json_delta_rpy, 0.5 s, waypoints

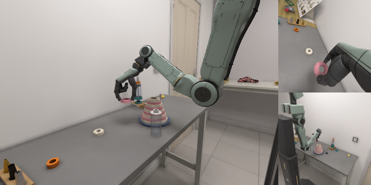R 519 110 152, 2 2 -100, 68 74 2, 33, tips 19 18 148, 19 87 150, 8 53 81, -13 50 72. Camera -10 541 329, 68 -70 -22, -72 -70 -3

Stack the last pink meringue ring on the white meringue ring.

{"arm": {"position": {"x": -62.4, "y": -95.8, "z": 30.9}, "rotation": {"roll": -0.1, "pitch": 0.5, "yaw": -11.7}, "grip": 0.16, "thumb": {"thumb_x": -0.1, "thumb_y": 6.3, "thumb_z": -0.5}, "index": {"index_x": 0.8, "index_y": -6.2, "index_z": -0.9}, "middle": {"middle_x": 0.0, "middle_y": 0.0, "middle_z": -0.1}, "ring": {"ring_x": 0.0, "ring_y": 0.1, "ring_z": 0.8}}}
